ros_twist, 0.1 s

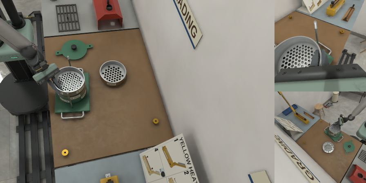R 455 353 147, 65 42 -63, 57 -82 5, 7. Base. Camera 1002 479 1149, -42 22 -88, 23 96 13

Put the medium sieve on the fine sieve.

twist: {linear: {x: -0.002, y: 0.000, z: -0.021}, angular: {x: 0.09, y: 0.07, z: 0.00}}
gripper: {position: 0.000}
cmd_vel: {linear: {x: 0.000, y: 0.000}, angular: {z: 0.00}}
